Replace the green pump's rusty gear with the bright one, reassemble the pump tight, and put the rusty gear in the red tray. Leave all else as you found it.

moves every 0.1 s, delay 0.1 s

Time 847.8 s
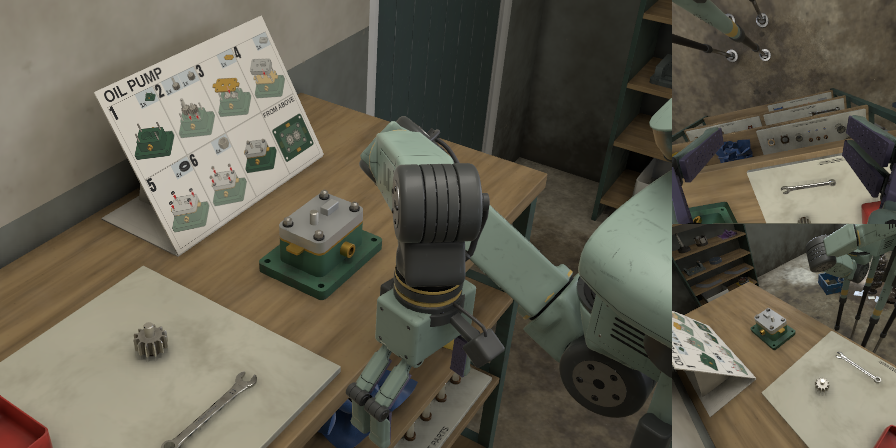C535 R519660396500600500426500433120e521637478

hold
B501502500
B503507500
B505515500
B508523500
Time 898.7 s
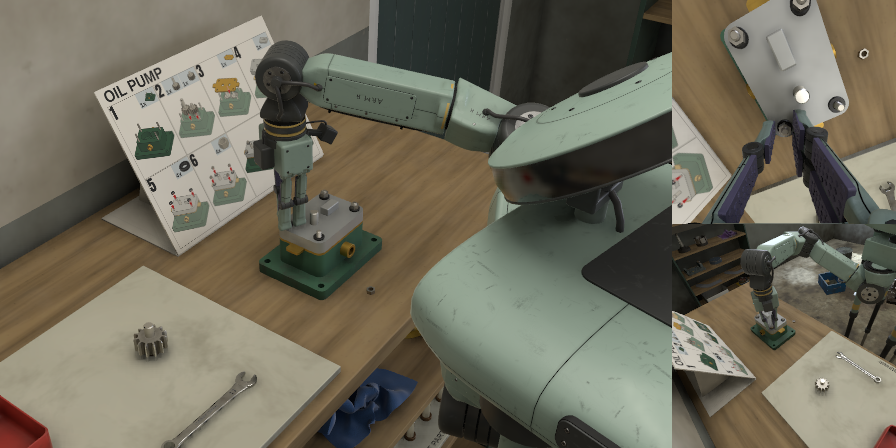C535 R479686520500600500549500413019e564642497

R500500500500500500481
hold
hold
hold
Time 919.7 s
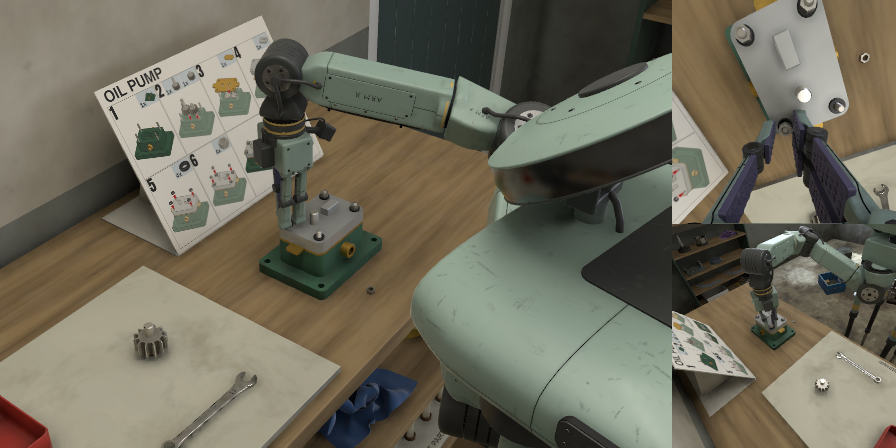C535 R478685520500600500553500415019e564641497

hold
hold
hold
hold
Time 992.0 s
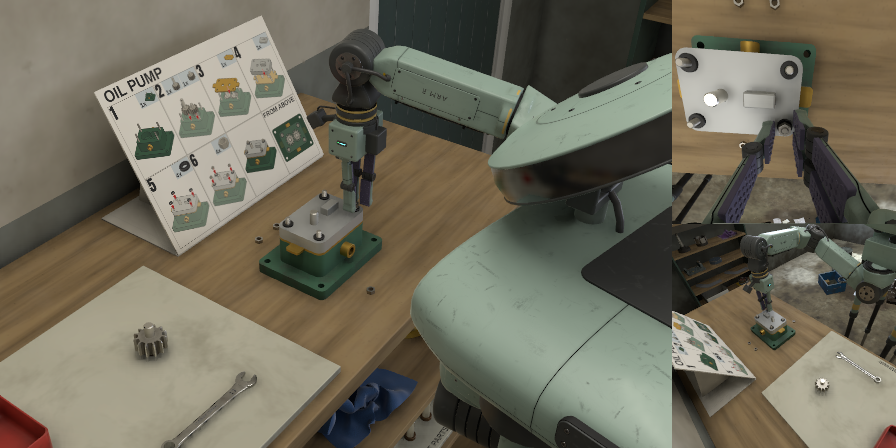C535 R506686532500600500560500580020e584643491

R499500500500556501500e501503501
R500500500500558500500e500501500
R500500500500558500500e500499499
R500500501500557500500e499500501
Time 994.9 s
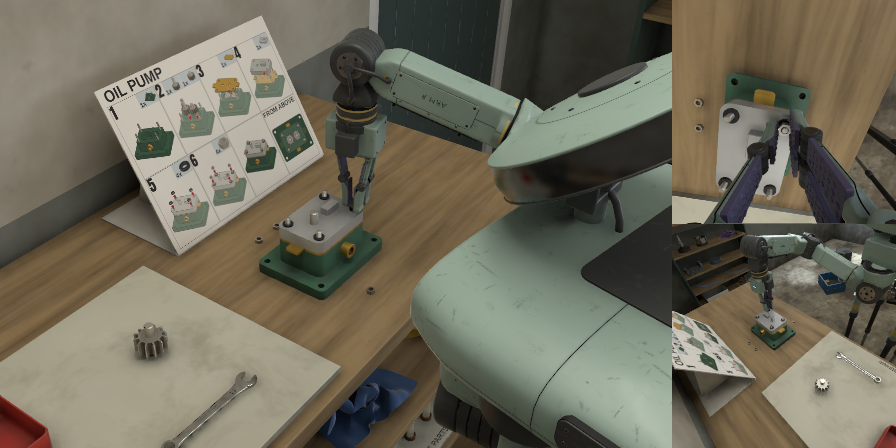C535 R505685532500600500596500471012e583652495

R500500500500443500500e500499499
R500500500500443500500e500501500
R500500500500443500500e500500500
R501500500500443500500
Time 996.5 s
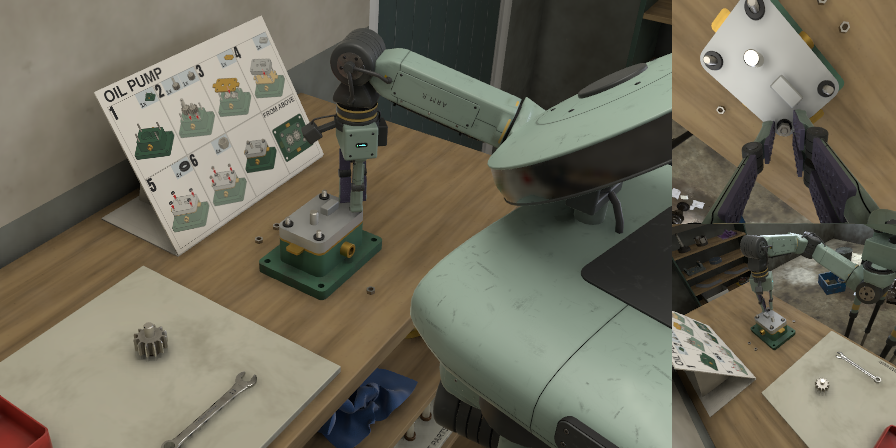C535 R506685532500600500491500600020e583651494

R500500500500541500500
R500500500500520500500
R500500500500505500500
hold
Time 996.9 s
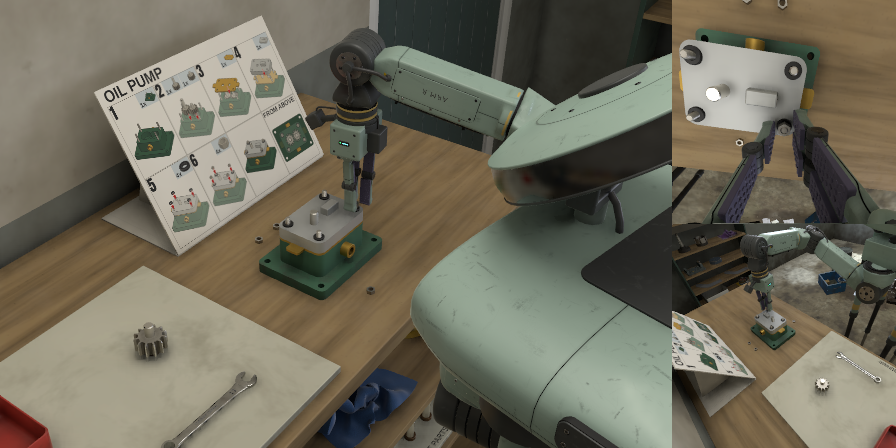C535 R506685532500600500546500589020e584646492

hold
R500500500500500500480
hold
hold
hold
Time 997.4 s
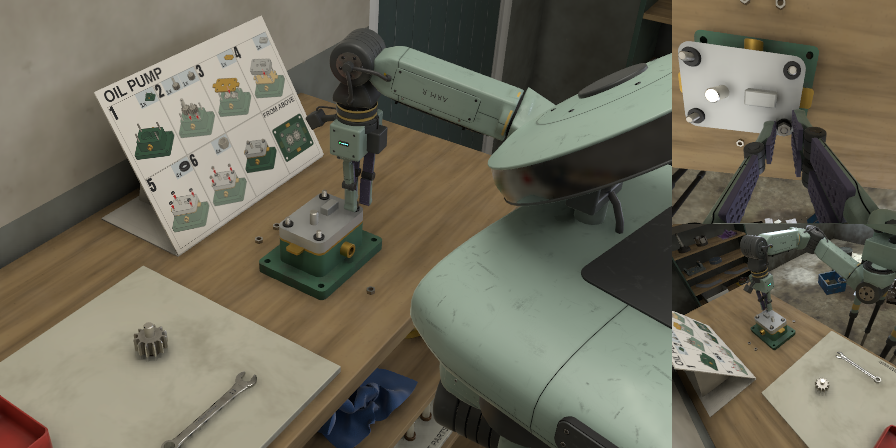C535 R506685532500600500547500588014e584645492

hold
hold
hold
hold
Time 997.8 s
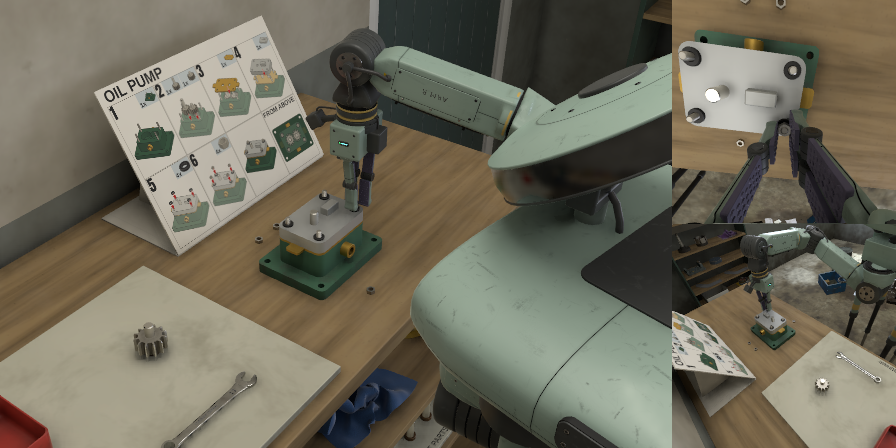C535 R506685532500600500546500589011e584646492

R500500500500487500500
R500499500500465500500
R500499500500451500500
R500499500500448500500
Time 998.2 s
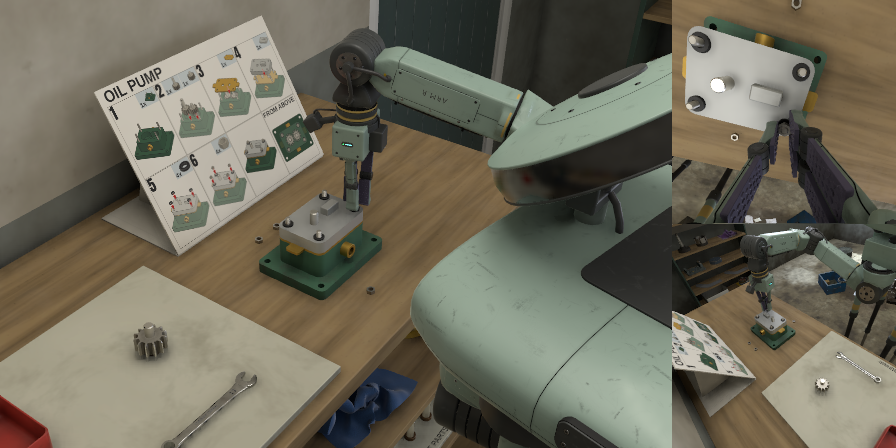C535 R506685532500600500524500597011e584648493

R500499500500460501510
R500500500500480501508
hold
R500500500
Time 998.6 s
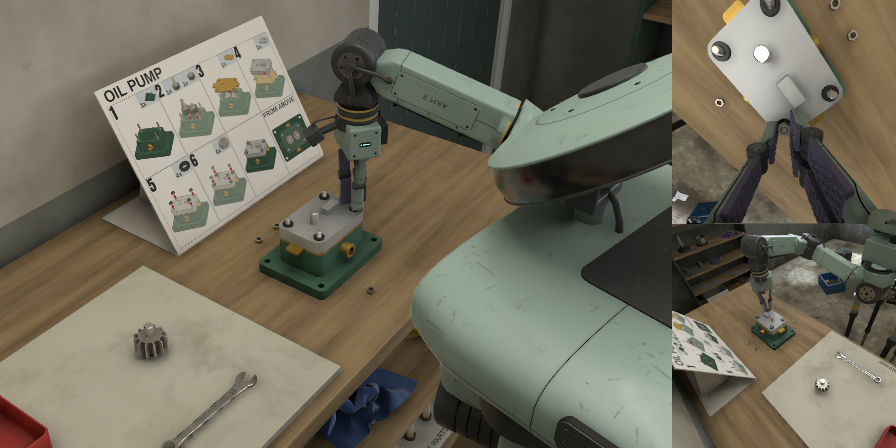C535 R506685532500600500470500595015e583653495

R500500500500513500500
R500500500500535500500
R500500500500551500500
R500500500500557500500
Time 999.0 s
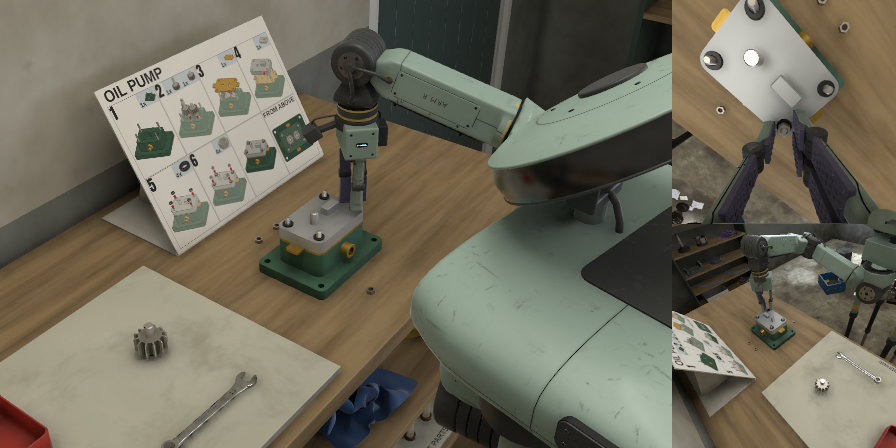C535 R506685532500600500491500600019e584651494

R500500500500557500500
R500499500500556500500
R500499500500557500500e500492496
R500500500500557500500e500499500
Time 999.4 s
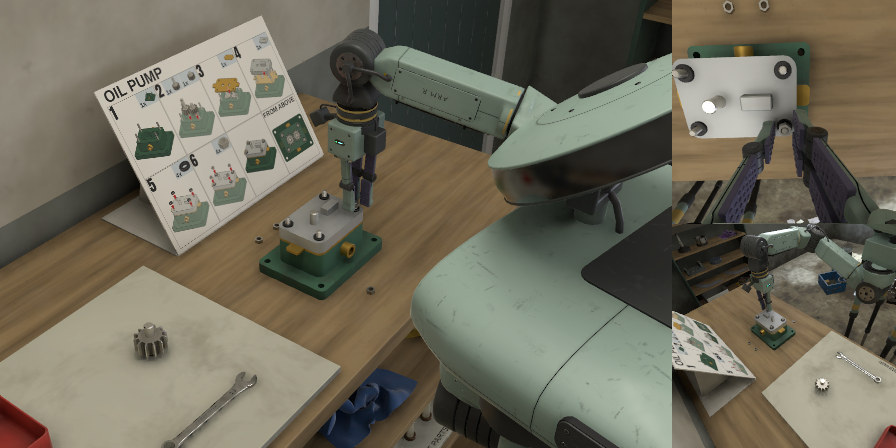C535 R506685532500600500568500573019e584643490

R499501501500557500500e500501501
R500500501500558500500e500504502
R500500500500557500500e500501500
R500500500500557500500e500502501
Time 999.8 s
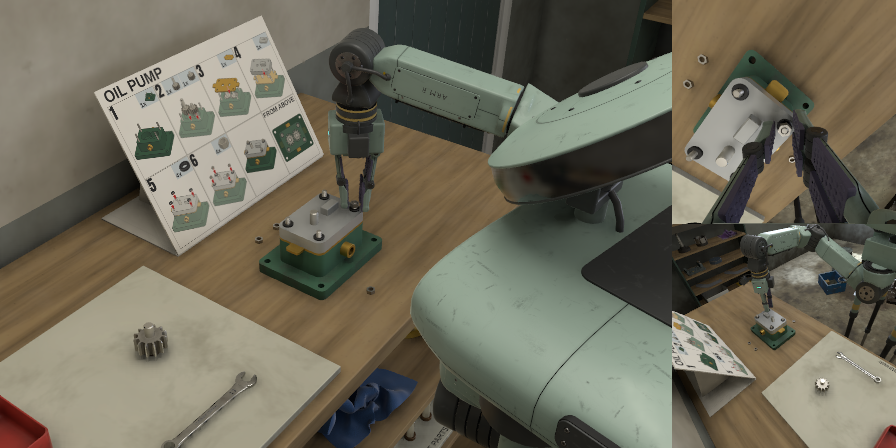C535 R505685532500600500600500498019e584644491

R500500500500557500500e500498499
R500500500500557500500e500501501
R501500500500552500500e500500500
R500500500500544500500
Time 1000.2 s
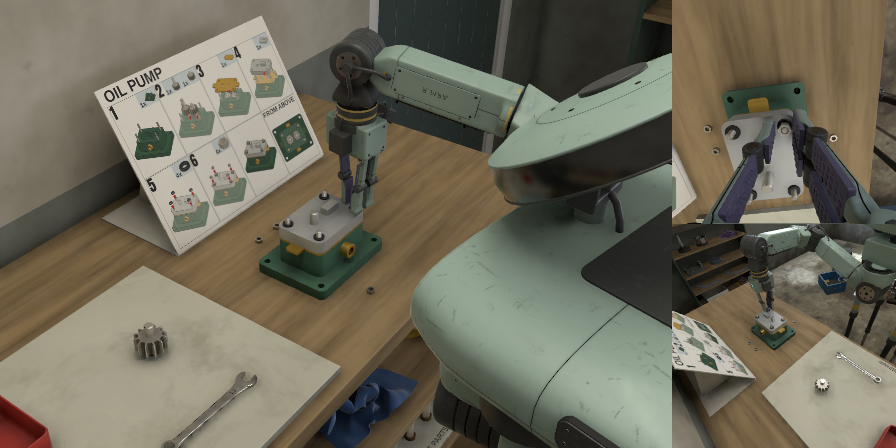C535 R506685532500600500566500425019e584643491

R500500500500531500500e500499499
R500499500500514500500
hold
R500500500500500500500
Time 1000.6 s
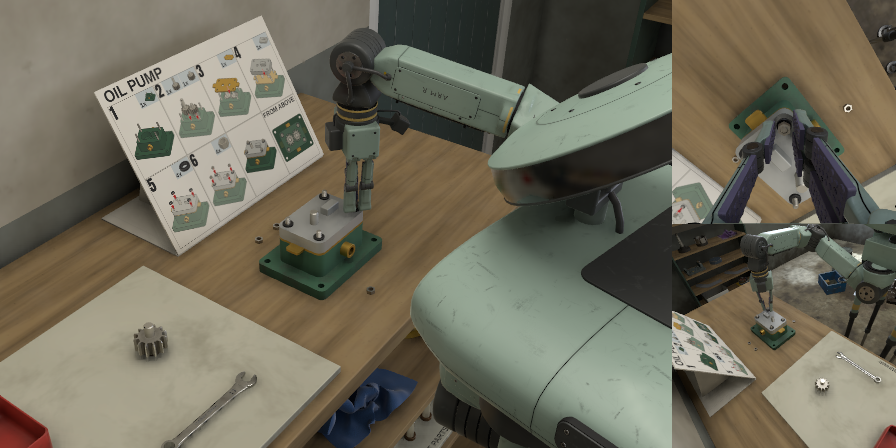C535 R506685532500600500526500403019e584643490

hold
hold
R500501500
R500501500500501500481
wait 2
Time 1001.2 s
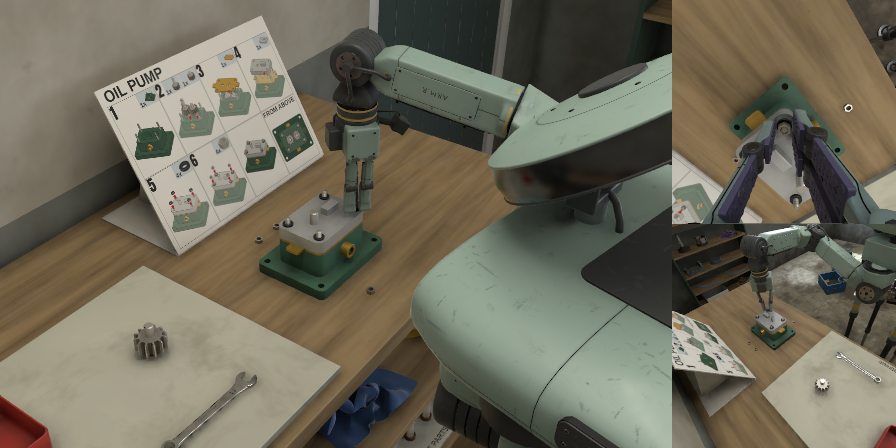C535 R506685532500600500525500403019e584643490

hold
hold
hold
hold
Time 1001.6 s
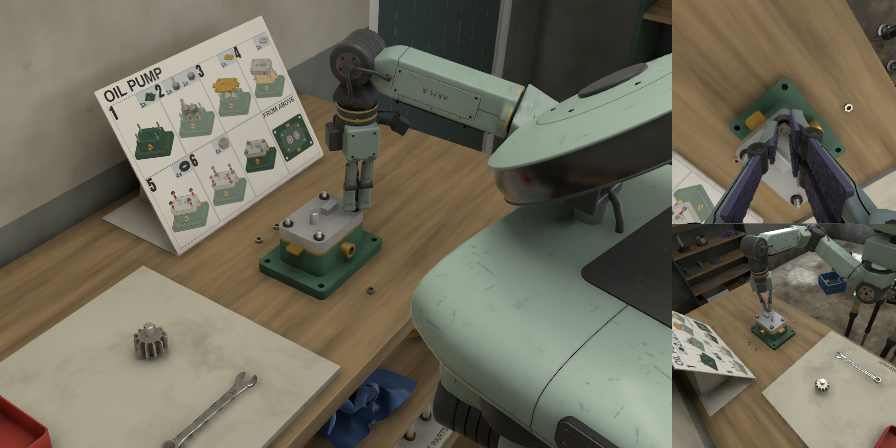C535 R506685532500600500525500403012e584643490

hold
R500500500500496500500
R500500500500477500500
R500500500500456500500
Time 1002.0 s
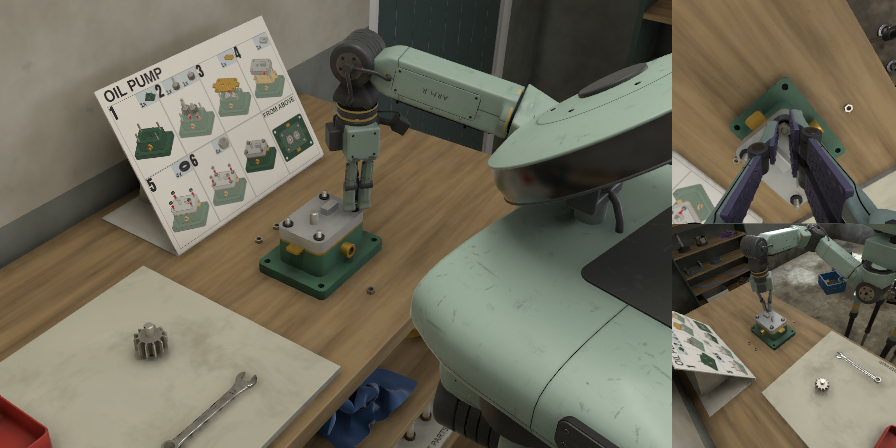C535 R506686532500600500527500404011e584643491

R500500500500445500500
R500500500500444500500
R500500500500443500500
R500500500500444500500e499507504
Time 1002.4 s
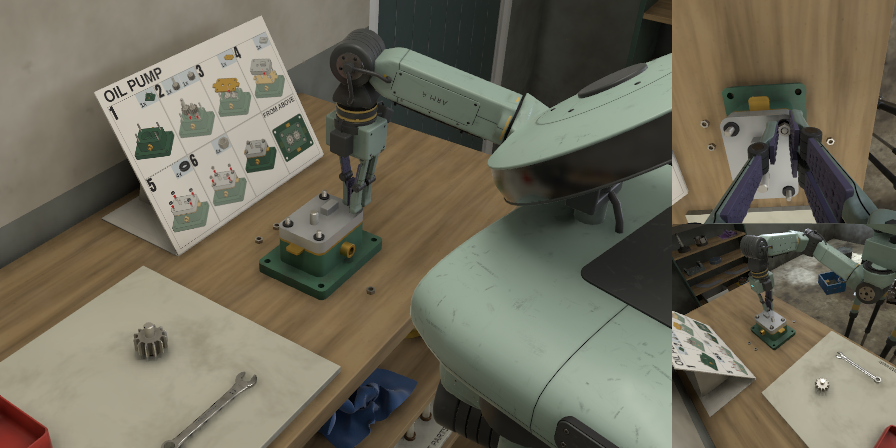C535 R506685532500600500584500446011e584650494

R500500500500443500500
R500500500500444500500e500497499
R500500500500443500500
R500500500500442500500e500498499
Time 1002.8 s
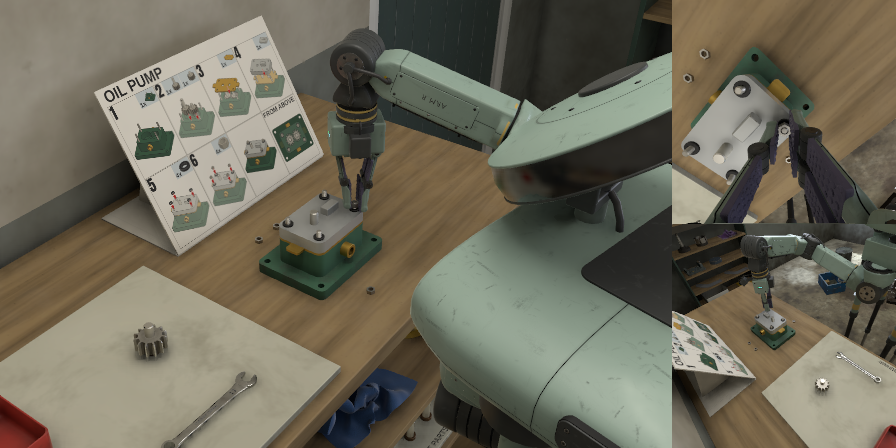C535 R506685532500600500597500525011e583652495

R500500500500444500500e500498499
R500500500500443500500e500500500
R500500500500443500500e501499499
R500500500500445500500
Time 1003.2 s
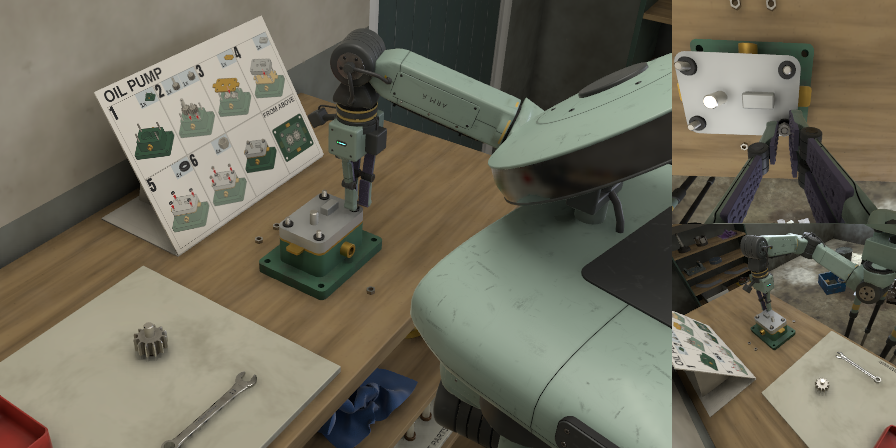C535 R506685532500600500545500589011e583652495

R500500500500451500500e500500500
R500500500500462500510e501494497
R500500500500478500508
R500500500500491500500
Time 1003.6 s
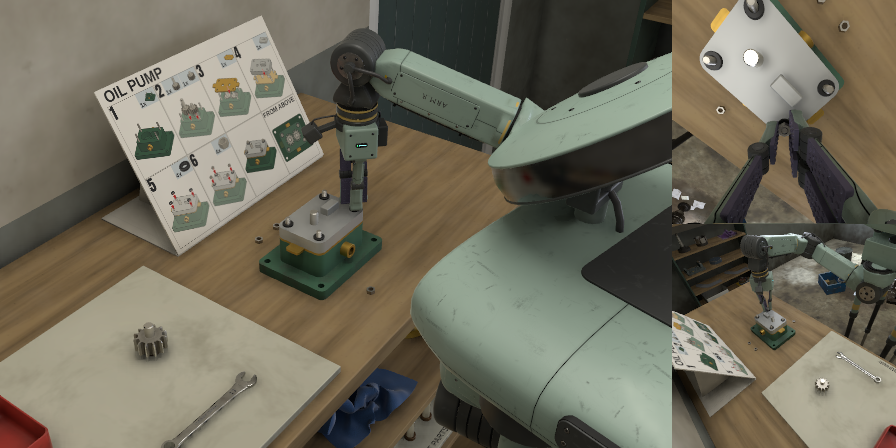C535 R506685532500600500477500597011e584652495

hold
hold
hold
hold
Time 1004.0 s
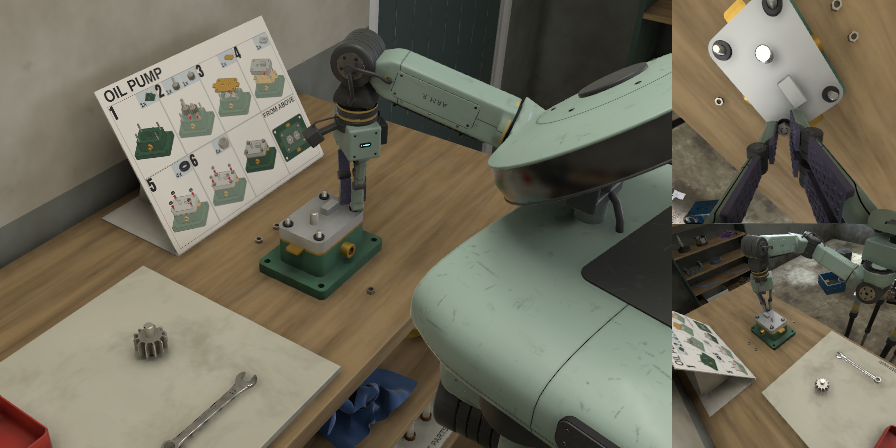C535 R506685532500600500469500595015e584651495

hold
R500500500500504500500
R500500500500523500500
R500499500500544500500
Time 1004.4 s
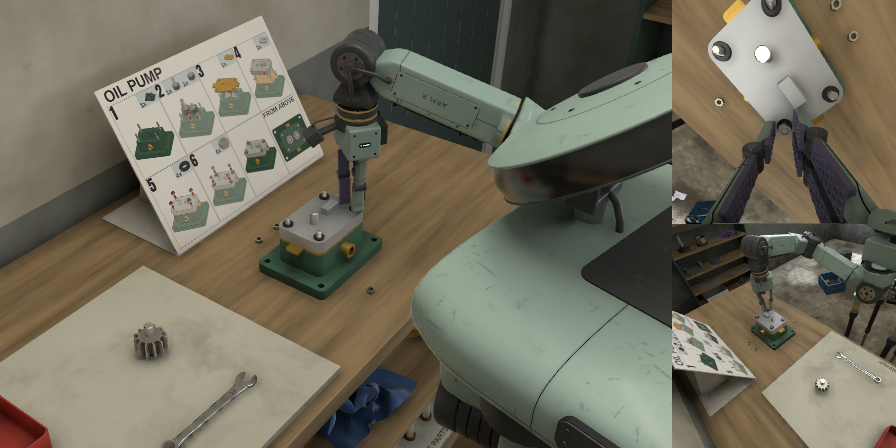C535 R506685531500600500471500596019e584651495

R500499501500556500500
R500500500500557500500
R500500500500557500500e500488494
R500500500500557500500e500494497
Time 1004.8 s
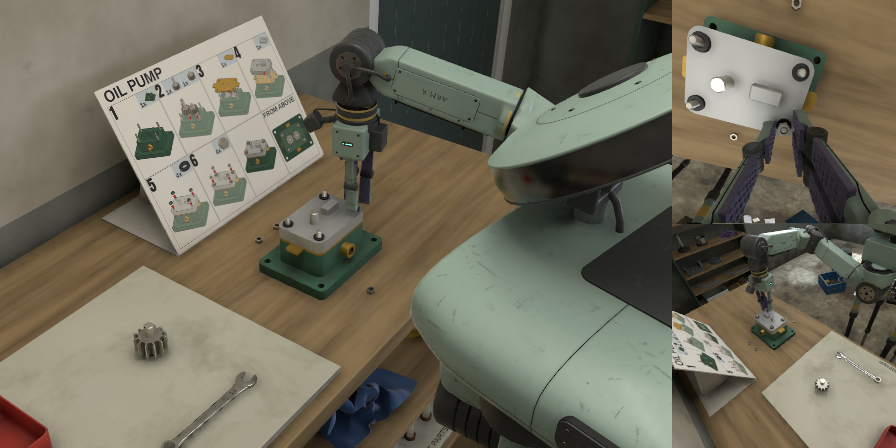C535 R506685532500600500542500591019e584645491

R500500501500558500500e500499499
R500500500500556500500e500499499
R500500500500556500500e501501500
R500500500501557500500e501500500
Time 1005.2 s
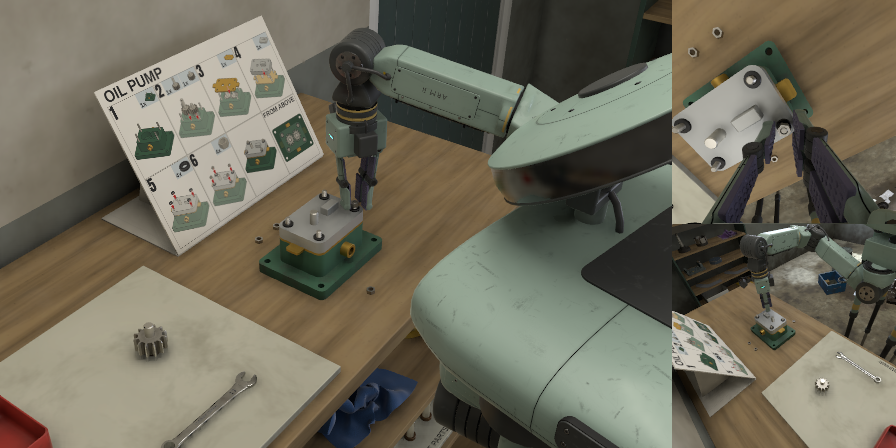C535 R506685532500600500595500530019e584643490

R500500500500556500500e500504502
R500500500500557500500e499499500
R500500501500557500500e500501501
R500500500500556500500e500498499
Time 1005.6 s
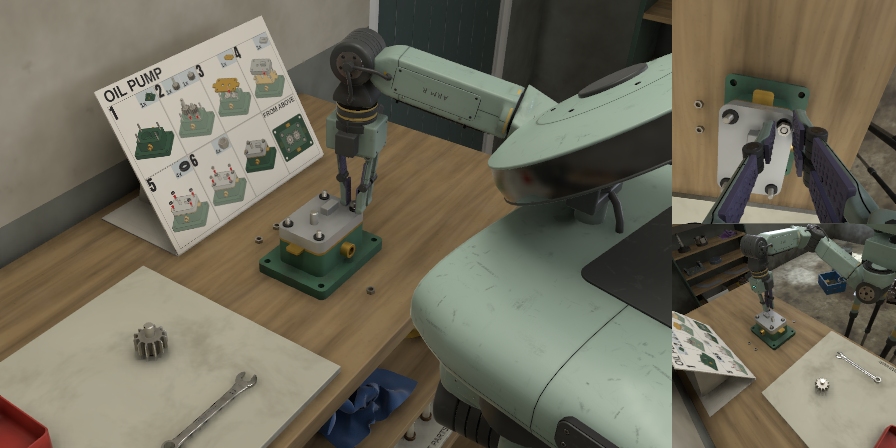C535 R506685532500600500586500449019e584643491

R500501500500547500500
R500500500500535500500e500502501
R500499500500520500500
R500500501500507500500
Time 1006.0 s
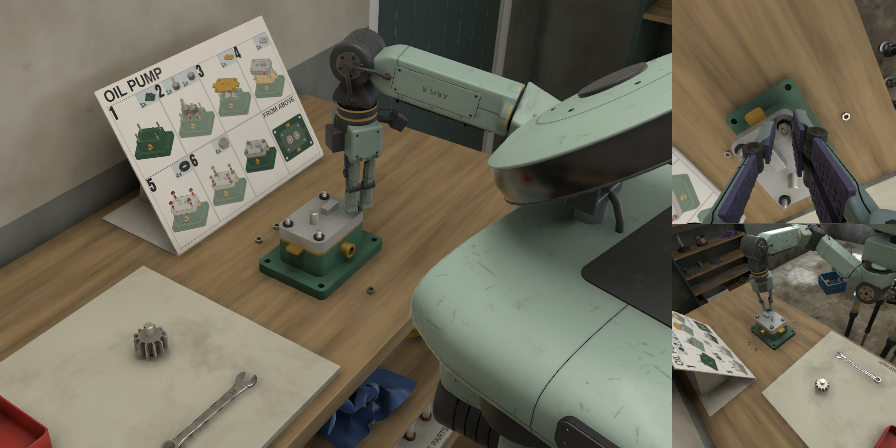C535 R506685532500600500534500406019e584643490

hold
hold
R500500500500500500481
hold
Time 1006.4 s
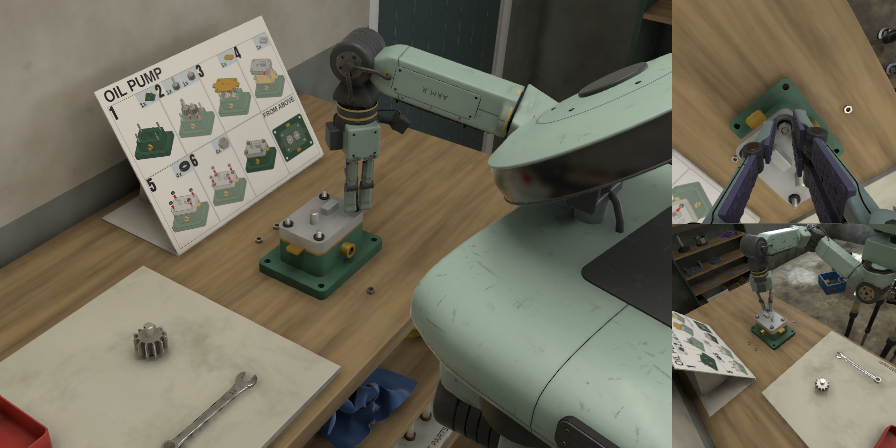C535 R506685532500600500528500404019e584643491

hold
hold
hold
hold
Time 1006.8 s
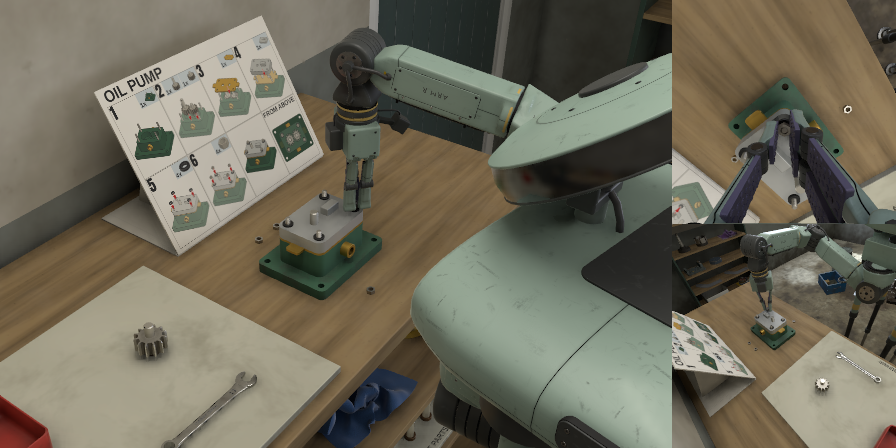C535 R506685532500600500528500404012e584643491

R500500500500496500500e500505503
R500500500500477500500
R500500500500456500500
R500500500500445500500
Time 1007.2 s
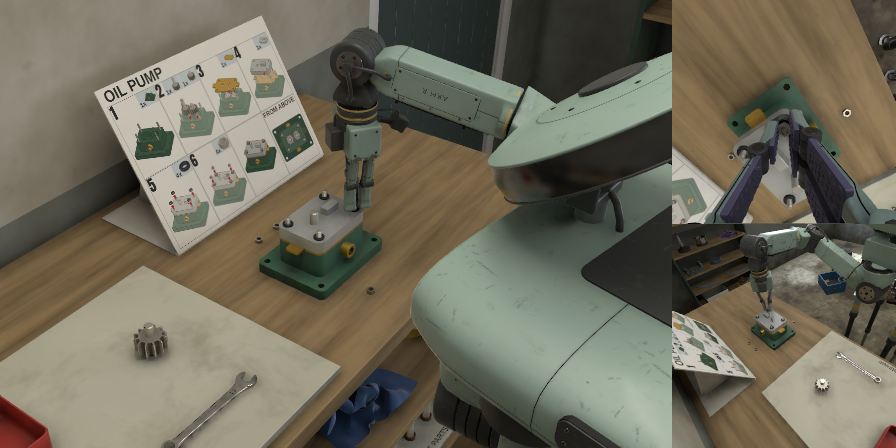C535 R506685532500600500541500409011e584646492

R500500500500442500500
R500500500500444500500e500510504
R500500500500443500500e499504502
R500500500500443500500e500503501
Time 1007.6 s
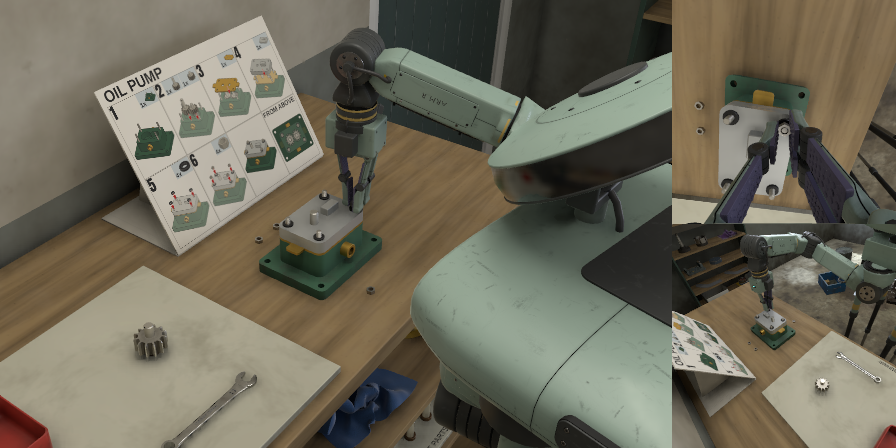C535 R506685532500600500594500467011e583651495

R500500500500443500500e501499499
R500500500500443500500
R500500500500442500500e501499499
R500500500500443500500
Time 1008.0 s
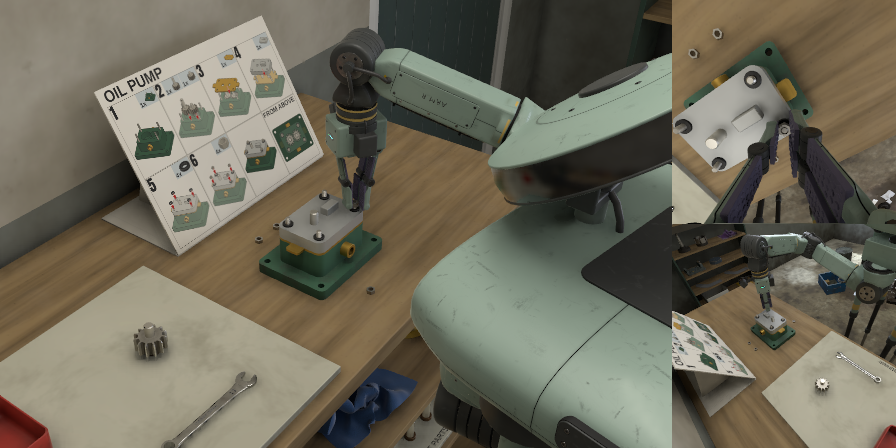C535 R506685532500600500588500548011e583652495

R500500500500444500500e501496498
R500500500499444500500
R500500500500446500500e500498499
R500500500500452500500e502496497
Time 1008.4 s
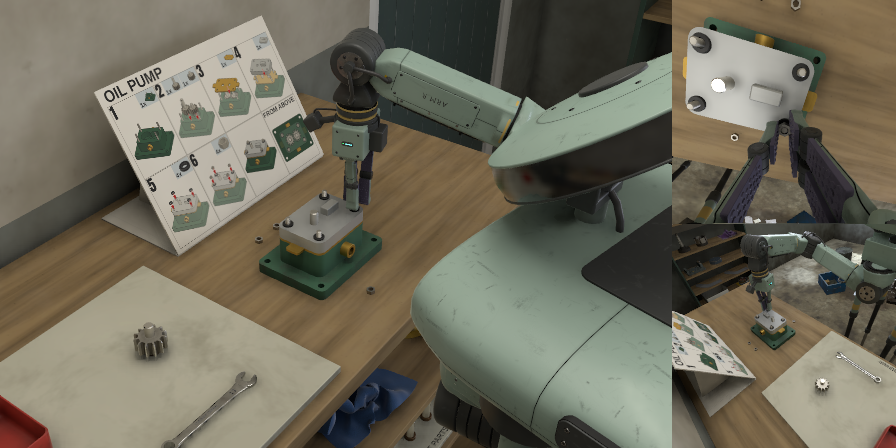C535 R506685532500600500524500597011e583652495

R500500500500464500510
R500500500500480500508
hold
R500500500500499500500
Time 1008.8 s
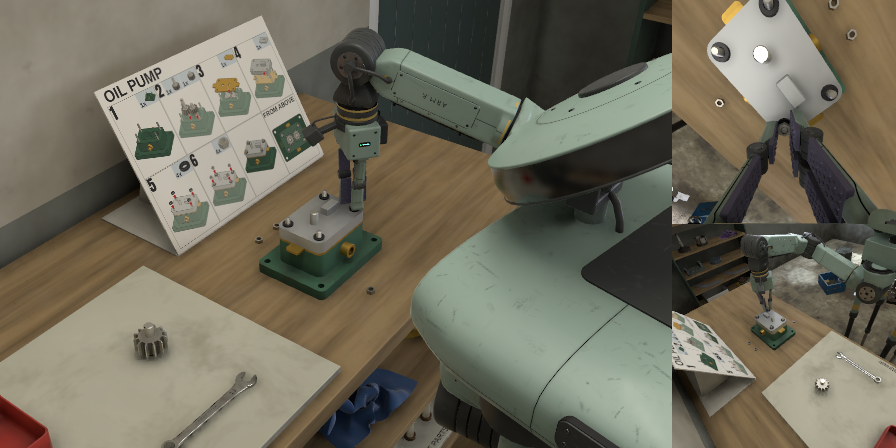C535 R506685532500600500470500595015e583652495

R500500500500504500500
R500500500500523500500
R500500500500544500500
R500500500500555500500
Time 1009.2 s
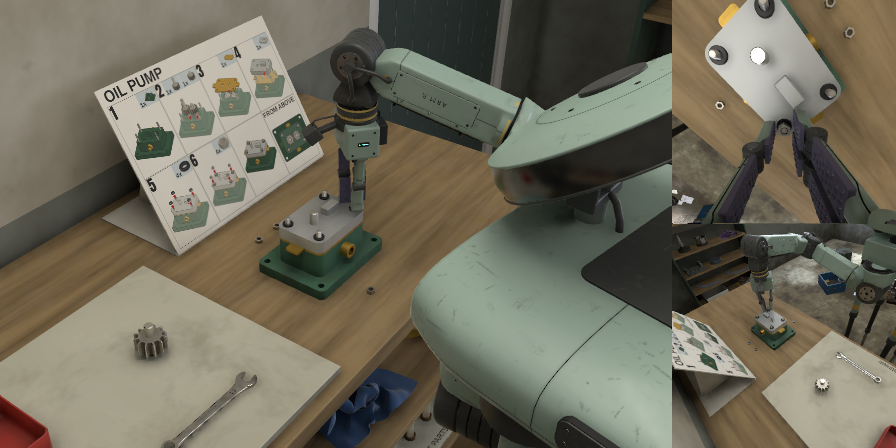C535 R506685532500600500482500598019e583651495

R500500500500557500500
R500500500500558500500
R500499500500557500500e500493496
R500499501500557500500e500498499
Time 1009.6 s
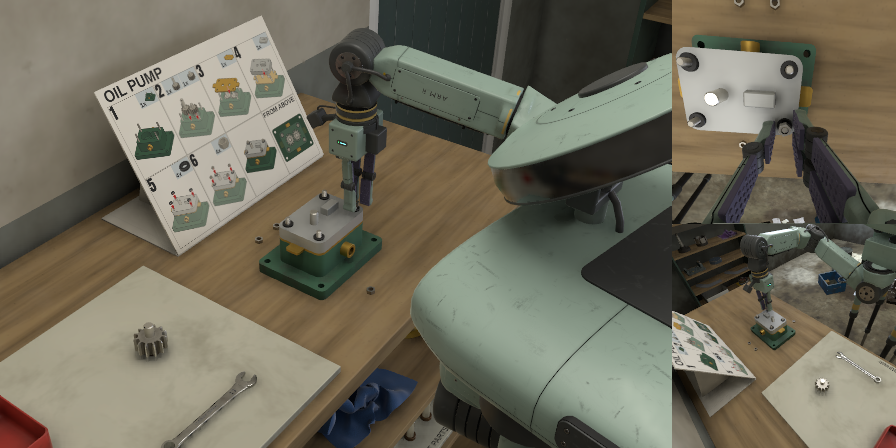C535 R506685531500600500560500580019e584643491

R500501501500556500500e501501500
R500500500500557500500e500498499
R500500500500556500500e501501500
R500500500500558500500e500499499
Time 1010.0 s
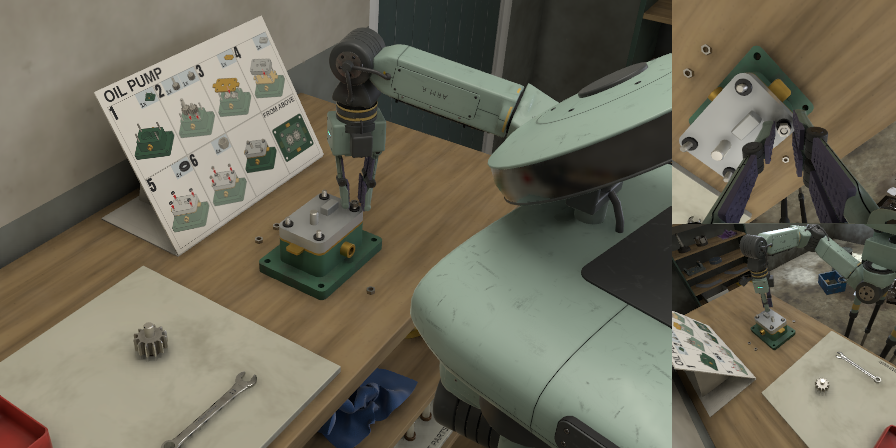C535 R506685532500600500600500510019e584643490

R500500500500556500500e500501500
R500500500500556500500e500503502
R500500500500556500500e501502501
R500500500500547500500
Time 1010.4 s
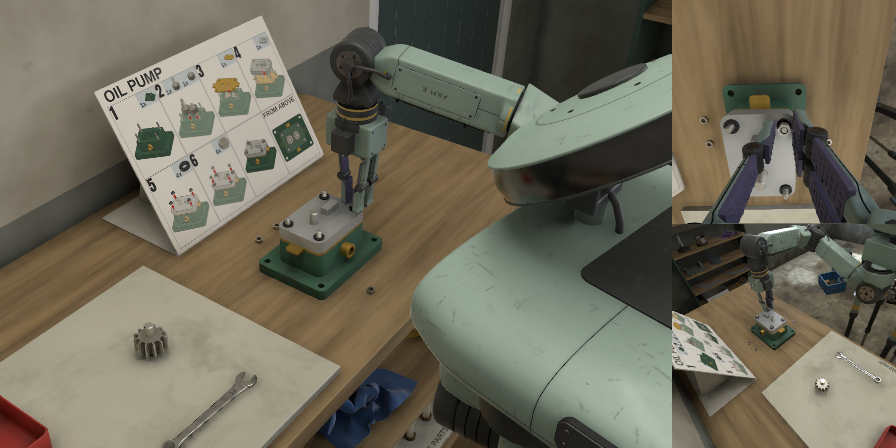C535 R506685532500600500574500433019e584643491

R500500500500535500500e499497499
R500500500500519500500
hold
hold
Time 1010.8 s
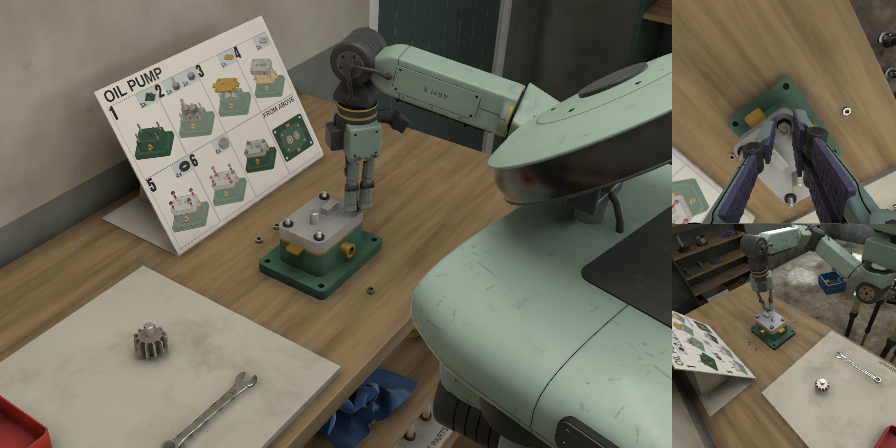C535 R506685532500600500530500405019e584643490

hold
R500499500500502500500
R500499500500504500481
hold
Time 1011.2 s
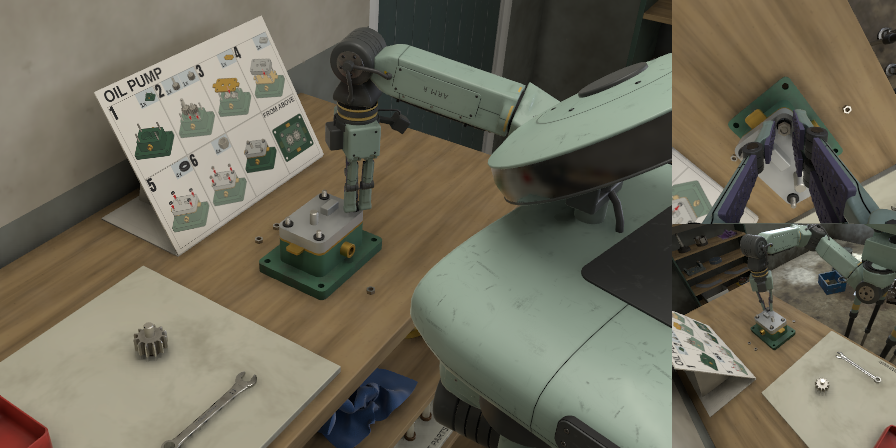C535 R506685532500600500528500404019e584642490

hold
hold
hold
hold
